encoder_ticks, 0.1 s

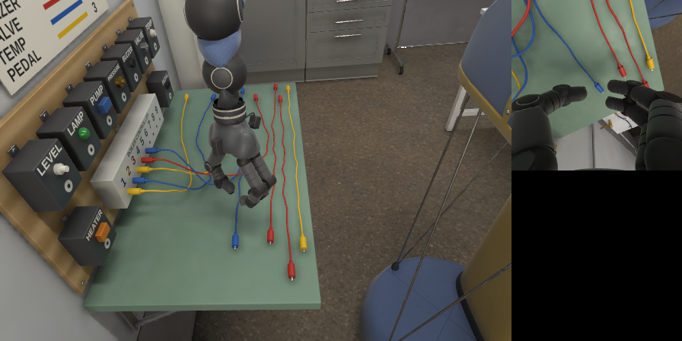R joints 95 23 -110 114 -62 -4 35, 638 44 897, 2 17 -98, -81 57 9, 30, tips 0 -27 158, 15 25 160, -15 26 160. Torso joints 744. Base. Camera 534 523 1410, 10 -73 -67, -99 -4 -9
3133,2308,801,3346,1342,2005,2446,30,0,-27,158,15,25,160,-15,26,160,744,0,0,2048

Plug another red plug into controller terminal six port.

3137,2267,792,3354,1342,2004,2388,30,0,-27,158,15,26,160,-15,26,160,742,0,0,2048
